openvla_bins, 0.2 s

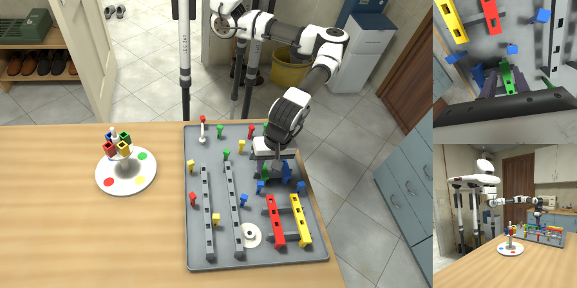R 150 72 824, -6 64 77, -99 4 -11, 35. Base. Camera 761, 5 -63 -78

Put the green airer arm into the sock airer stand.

128 129 129 128 128 128 81 128 128 128
